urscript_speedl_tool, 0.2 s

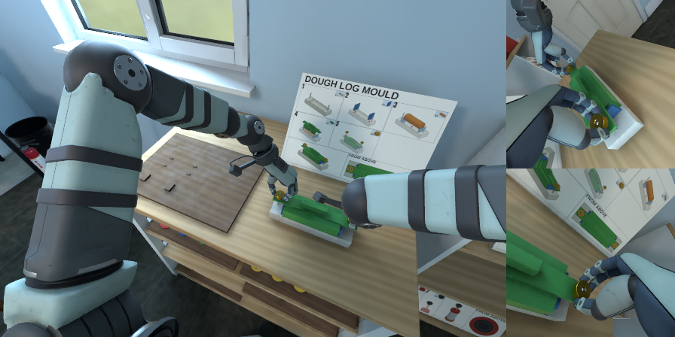R 253 500 286, 1 100 -1, 71 0 70, 16, tips 10 23 104, 21 53 105, 5 51 105, -9 36 47. L 74 498 368, -1 100 1, -91 -1 41, 19, tips 13 -23 105, 20 -54 105, 6 -54 106, -9 -36 47. Base. Head 24 47. Camera 1400, 0 73 68, 100 0 0

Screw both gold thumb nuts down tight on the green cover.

speedl(in_tool([0.005, 0.000, 0.003, 0.00, 0.03, 0.03]), a=5) # right
rq_move(248) # right
set_thumb([-0.046, -0.080, 0.030]) # right
set_index([0.010, 0.052, 0.019]) # right
set_middle([0.000, 0.027, 0.012]) # right
set_ring([0.000, 0.000, 0.000]) # right
speedl(in_tool([0.000, 0.000, 0.000, 0.00, 0.00, 0.00]), a=5) # left
rq_move(241) # left
set_thumb([0.003, 0.065, 0.020]) # left
set_index([0.003, -0.025, 0.007]) # left
set_middle([0.001, -0.030, 0.015]) # left
set_ring([0.000, 0.000, 0.000]) # left
set_base([0.000, 0.000, 0.00])
set_head([0.00, 0.00])
